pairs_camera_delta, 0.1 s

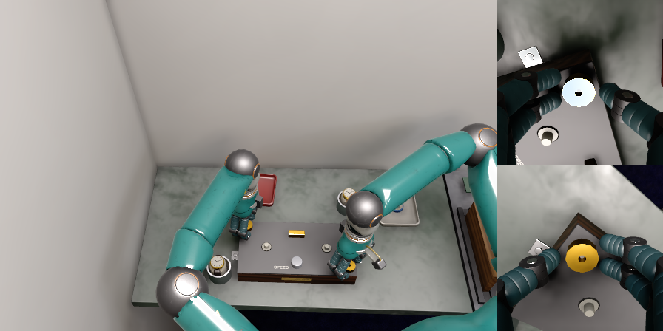R 235 229 1191, 4 61 79, -80 49 -34, 33, tips 0 -26 145, 12 25 147, -12 25 147. L -3 144 1270, 4 61 79, 39 -74 55, 33, tips 0 25 146, 12 -24 147, -12 -24 147. Base. Camera 1963, -4 -61 -79

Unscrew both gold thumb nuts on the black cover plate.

R: position x=+0 y=+0 z=-1 rotation rx=+1.2 ry=+19.0 rz=+23.8 grip=+1 thumb thumb_x=+0 thumb_y=+0 thumb_z=+0 index index_x=+0 index_y=+0 index_z=+0 middle middle_x=+0 middle_y=+0 middle_z=+0 | L: position x=+1 y=+0 z=-1 rotation rx=+1.4 ry=+18.6 rz=+24.2 grip=-1 thumb thumb_x=+0 thumb_y=+0 thumb_z=+0 index index_x=+0 index_y=+0 index_z=+0 middle middle_x=+0 middle_y=+0 middle_z=+0 | base forward=+0 left=+0 turn_left=+0.0
